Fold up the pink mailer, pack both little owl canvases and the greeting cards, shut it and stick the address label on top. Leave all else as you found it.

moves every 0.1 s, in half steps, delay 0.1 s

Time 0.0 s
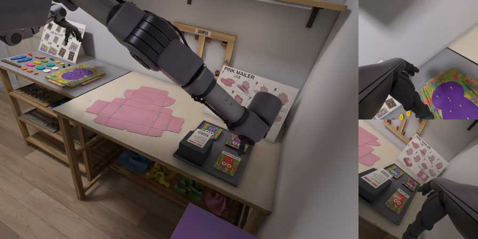C534 R569614388500600500545500589096t515488623i526605624m505606625r484606622l460602603e489533363 L337614606500600500455500411096t515512623i526395624m505394625r484394622l460398603e307581507

hold
Lm500502500
Lm500519499r501511501l500502501
Lm500544485r504542494l505524507
Lm500554462r505563467l511553495
Li500501500m500539457r503549448l512559467
Lm500516470r501520459l507536454
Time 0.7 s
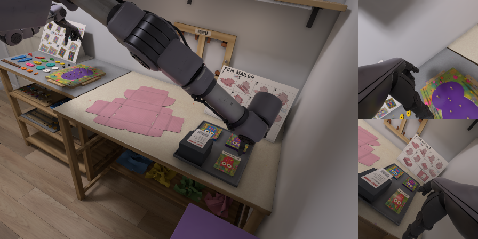C534 R569614388500600500545500589096t515488623i526605624m505606625r484606622l460602603e489533363 L337614606500600500455500411073t515512623i526395625m505453590r489458589l472453596e307581507

Lr500503480l501509467
Li500499500m500501494r500501493l499498486
Lm500500496r500500495l500499494
Rm500498500 Lm500500497
Rm500481499r501490501l500498501
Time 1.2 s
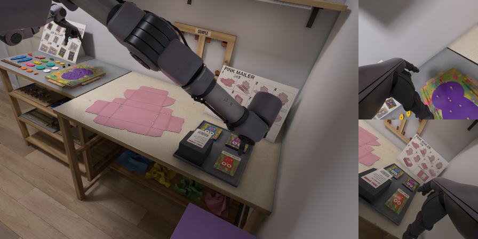C534 R569614388500600500545500589096t515488623i526605624m505606625r484606622l460602603e489533363 L337614606500600500455500411072t515512623i526395624m505456575r489460567l473462560e307581507

Rm500456485r504458494l505476507
Rm500446462r505437467l511447495
Ri500499500m500460457r503451447l512441467
Rm500484470r501479455l507464454
Rm500496488l501491467
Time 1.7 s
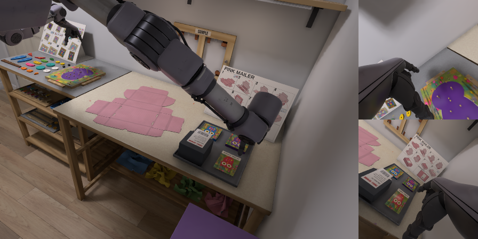C534 R569614388500600500545500589071t515488623i526604625m505544581r489540573l473537576e489533363 L337614606500600500455500411072t515512623i526395625m505456574r489460566l473462560e307581507

Ri500501500m500499494r500500493l499502486
Ri500499501m500500496l500501494
R483508520505494505500t500503501i499492501m500500497 L482516496508496503500t500497501i500504501
R458520549513484512500t500507501i499488501 L455542488519488510500t500493501i499507501
R437526569516478514500t500510501i499488500 L436556480529486514500t500490501i499509501
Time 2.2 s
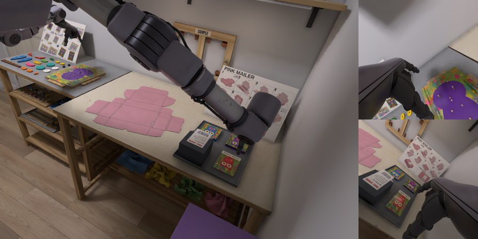C534 R565616393496600504540498592064t515491624i525596626m505543575r489540566l473538560e488535364 L332618605497600506459504409066t515509624i525399626m505456574r489460566l473462560e304584503

R432524576518476514500t500511500i499490495 L435552474532488514500t500489500i499509500
R432520578518474516500t500510498i499490491 L445540471534494514500t500490498i499510497
R430520580518474516500t500510493i500496494 L454530466537500513500t500490493i499510493
R430516578516474514500t500506494i500497495 L468518464537506511500t500494494i500505495
R428514578517472512500t500504493 L481510459535510508500t500496493i500504493
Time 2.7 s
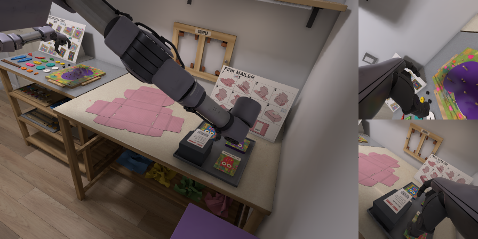C534 R545622415479596517517486598040t515508618i524582617m505543575r489540566l473538560e486543365 L318627597484591539459530414041t515492618i524415620m505456574r489460566l473462560e292589482

R428512576515472512500t500503501i500496499m500500499 L499504458533516506500t500496500i500504499r500500499
R426510577515470512500t500510500i499491498m500500497r500501498l500500498 L510500453532522506500t500487499i499513497m500500497r500500497l500500498
R426510573513470510500t500502499i500499499m500500499r500501500l500500499 L522496450528526503500t500498500i500502500m500501500r500500499l500500499
R426508573513470508500t500499496i500504500m500500501l500500501 L534494450526528501500t501493498i500506498m500500498r500500499l500500499
R422508575511470505500t500496497r500500501l500500501 L543496447522532501500t501489497i499510497m500500497r500500497l500500497
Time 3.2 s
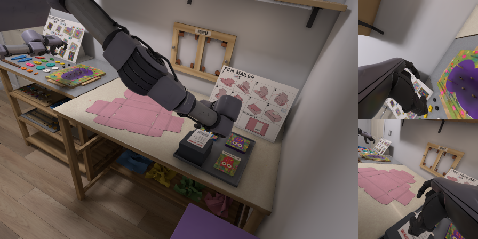C534 R524624435466592521492475596035t515512615i524580616m505543574r489540566l473538559e483553369 L324625585492577564441548435026t516482616i523425616m505457572r489460564l473462558e286590466

R422508573511468505500 L549498444518534500500t500505498i501495499m500500501r500500501l500500501
R421508571510468503500 L554500442514536498500t499505500i500495500m500500502l500500501
R418508572508468501500 L560504437512538498500t499511500i501489501m500500503r500500503l500500502
R416512572506468497500 L561510433508540499500l500500501
R419514570507468495500 L565510434506538499500
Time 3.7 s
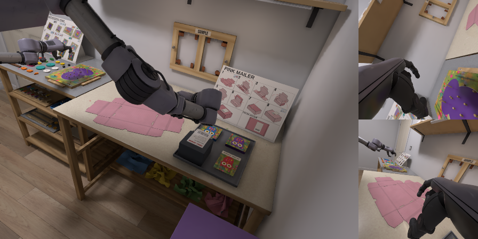C534 R505627452461590517467469589036t515511615i524582616m505543574r489540566l473538560e478564377 L338626571511569571426553460035t515488615i524419616m505457574r489460566l473462559e284589456

R419516570505470493500 L565512434502538498500
R419518568505472489500 L563516431500540500500
R419522566504474484500 L561520433498540500500
R417528570502476480500 L563522433494540501500
R419532570503478478500 L565526434492540501500
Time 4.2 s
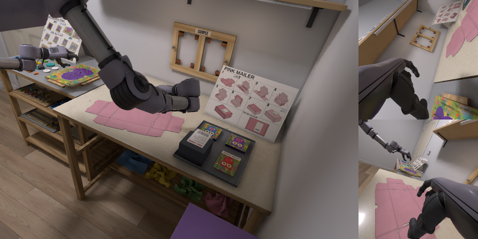C534 R481633472470595511440473575036t515511614i524582616m505543574r489540566l473538560e471577387 L357631551536570562415552490037t515489615i524418616m505457574r489460566l473462559e286590452

R423534569505482474500 L560528437492538503500
R432532560505488474500 L560530437489538505500
R443528549505494476500 L558530441487538506500
R464518530504498484500 L557530445487536508500
L557532451485534510500
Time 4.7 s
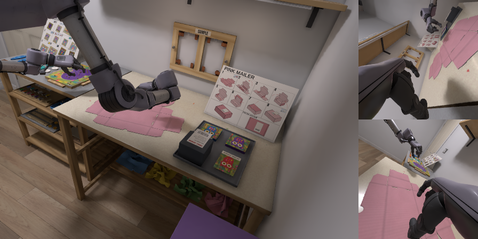C534 R467640484487598512430482569036t515511614i524582616m505543574r489540566l473538560e459586394 L371638536547576544413548511037t515489615i524418616m505457574r489460566l473462559e293592453

L558532455483534510500
R502498500500500500500 L557530461482534512500
L556526469484532516500
L557522477484530518500
L562516488482530518500
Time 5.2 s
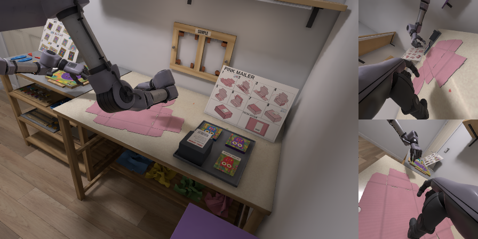C534 R467640484488598512430483569036t515511614i524582616m505543574r489540566l473538560e459586394 L387647523545588515413539532037t515489615i524418616m505457574r489460566l473462559e305596460

L565508496483530520500
L568498506485526522500
L569490513485524524500
L574476521487524527500
L577462532490524529500
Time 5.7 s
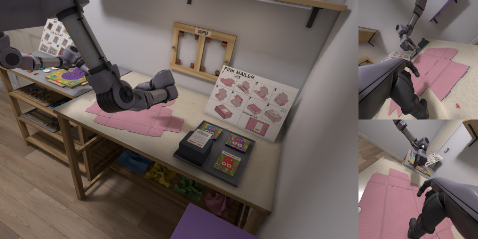C534 R467640484488598512430483569036t515511614i524582616m505543574r489540566l473538560e459586394 L402647524528596496415527546037t515489615i524418616m505457574r489460566l473462559e326595477

L565460530493518525500
L540472521496510516500
R498502498 L515486506497504508500
L506494503500502504500
hold
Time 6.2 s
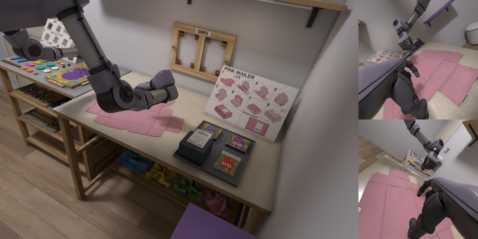C534 R467640484488598512430483569036t515511614i524582616m505543574r489540566l473538560e459586394 L412640529514599491417517553037t515489615i524418616m505457574r489460566l473462559e339590488

L500500500
hold
B501497503
B505490510
B511479520
B517469529
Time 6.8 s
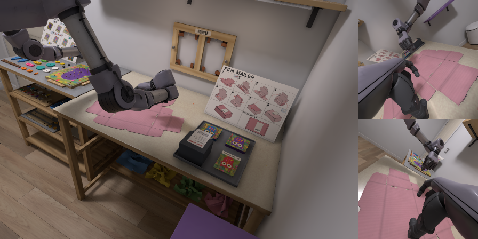C534 R469641486487598512429482568036t515511614i524582616m505543574r489540566l473538560e464586397 L412641529514599491416517551037t515489615i524418616m505457574r489460566l473462559e342590487

B523459539
B527452546
B530447551
B532444555
B533442557
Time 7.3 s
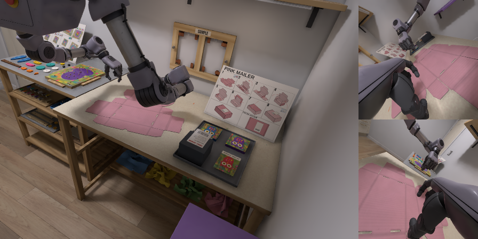C534 R485640504486598510419483556037t515511614i524582616m505543574r489540566l473538560e497586417 L422640538516599493409517538037t515489615i524418616m505457574r489460566l473462559e361590485

B533442557
B533443555
B531447552
B526454545
B522460539
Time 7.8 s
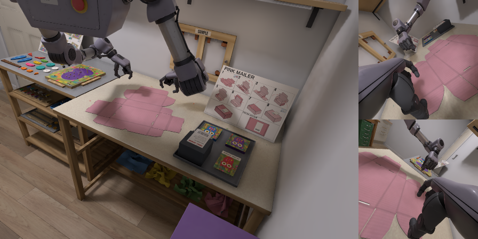C534 R501640530484598507409483539037t515511614i524582616m505543574r489540566l473538560e529586446 L433640551517598497403517519037t515489615i524418616m505457574r489460566l473462559e382590486

B517468531
B512478522
B506489511
hold
hold
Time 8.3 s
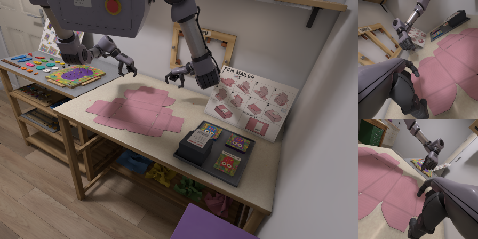C534 R506640542483598506406483531037t515511614i524582616m505543574r489540566l473538560e538586458 L436640557517599498402517511037t515489615i524418616m505457574r489460566l473462559e389590488

hold
hold
hold
hold
R500518500 L500518500
R498538500 L498538500
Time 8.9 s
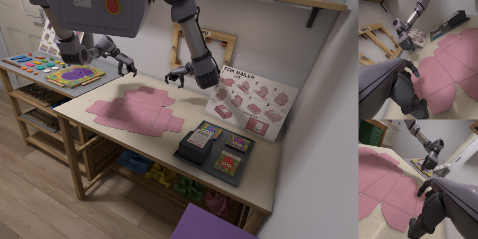C534 R506641541483598506407482531037t515511614i524582616m505543574r489540566l473538560e538586457 L436641557517599498402517511037t515489615i524418616m505457574r489460566l473462559e389590488

R496560500 L496560498
R496574500 L496574498
R496576500500498500500 L498576498
R496574500 L500572498
R496560501 L502560498
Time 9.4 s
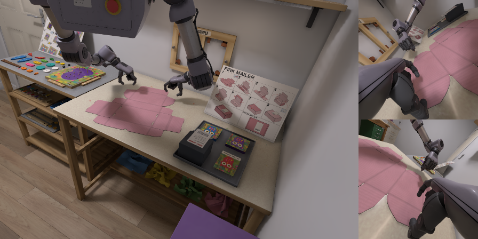C534 R505658541483598505406482530037t515511614i524582616m505543574r489540566l473538560e530589462 L436658556517598497402517511037t515489615i524418616m505457574r489460566l473462559e389588492

R496548500 L504548499
R498532502 L504532500
R498522500 L502520500
L500512500
hold
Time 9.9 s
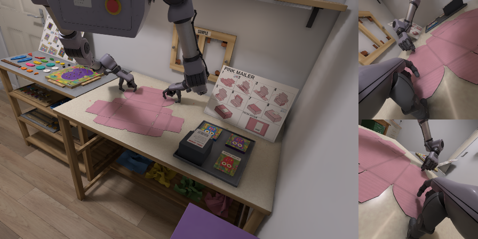C534 R505667542483598505406483530036t517511613i524582616m505543574r489540566l473538560e527590465 L436667556517599498402517511037t517489614i524418616m505457574r489460566l473462559e389585497

Rt498499502 L500508496500500498500
Lt497501502
R498508498
Rt497499502 Lt496501502
R496508498t497498503 L503506494t496502502
R492504499 L507504493t495502502
R488502500 L513500494
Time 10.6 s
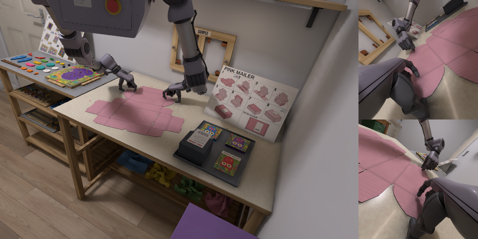C534 R504666542484599505406484530037t516510614i524582616m505543574r489540566l473538560e527590465 L436667556516599498402516510037t516490614i524418616m505457574r489460566l473462559e389586496

R484502502t497499502 L515502494
R484504502t497501502 L515502494t497500502
hold
Rt498503501
R494502499t498504500 L505500495t499498501
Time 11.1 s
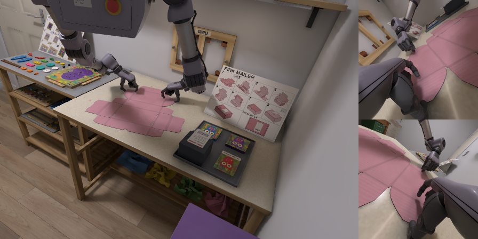C534 R502666542485599505406484530040t514507616i524582616m505543574r489540566l473538560e526591465 L438666556516599499402516510039t514492615i524418616m505457574r489460566l473462559e390586496

R494496499t499505500 L505494495t499497500
R494488499 L505486495t500496500
R492480501t501505499 L506480497t501496499
R488470502t501506498 L512470498t502495499
R483464504t502507498 L521464495t502494498
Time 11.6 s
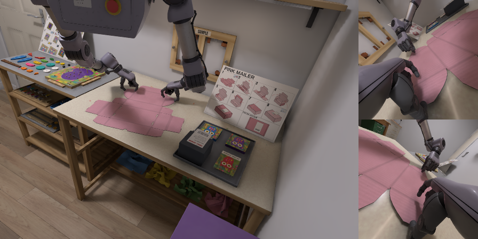C534 R501662542484599505406483530040t513508616i524582616m505543574r489540566l473538560e527591463 L439662556516599499402516510040t513493617i524418616m505457574r489460566l473462559e391588493

R475462505 L527462491t502493497
R467464506t502508497 L535466490
R459472507 L542474487t502492496
R457480507t502509496 L544480485t502491497
R467494504t501509497 L534494486t501491497
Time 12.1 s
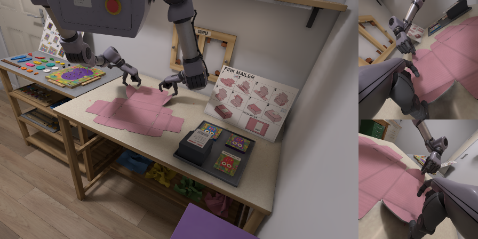C534 R495653544485599505406484530037t516511614i524582616m505543574r489540566l473538560e526591461 L446653555516599499402516511037t516489613i524418616m505457574r489460566l473462559e395589488

R480504499
Lt499499501
Rt500500502 Lt499501502
Rt500500502 Lt499502502
Rt500499502 Lt499502503
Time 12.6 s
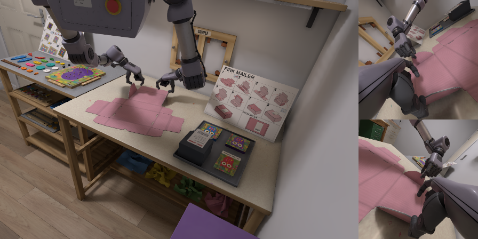C534 R493652545484599505406483530033t516515611i524582616m505543574r489540566l473538560e525591462 L448652554516599499402516511033t516485611i524418616m505457574r489460566l473462559e396589488

Rt500499503 Lt499502503
R495510495501500504500t500502497i500498497 L503510492499500496500t499498497i500502497
R486514496504500517500t500505497i500495494 L511516489498500484500t500495497i500505494
R476518499509500527500 L520520488496500471500i500508494
R468520500508502529500t500504500i500496497 L524520487496500469500t500496501i500504497
